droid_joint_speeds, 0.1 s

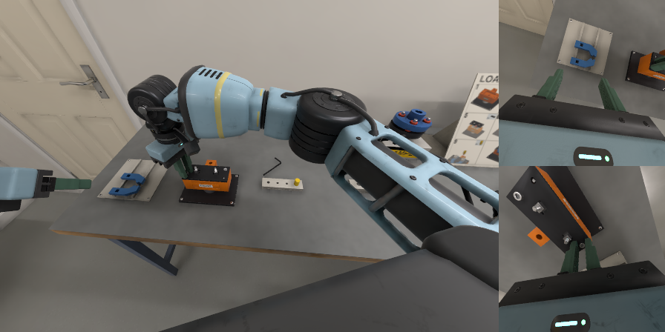R joints 120 -5 -89 62 -87 91 -161, 537 82 93, 0 1 -100, -75 67 1, 13. L joints 148 75 -114 129 -104 62 43, 497 313 158, 57 -15 -81, -26 -97 -1, 66. Torso joints 403. Base. Head -14 47. Camera 192 -19 447, 66 -16 -73, -24 -97 0

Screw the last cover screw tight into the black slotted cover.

[0.00, 0.00, 0.00, 0.00, 0.00, 0.00, -0.05, 1.00, 0.00, 0.00, 0.00, 0.00, 0.00, 0.00, 0.00, 0.40, 0.000, 0.000, 0.000, 0.00, 0.00, 0.00]
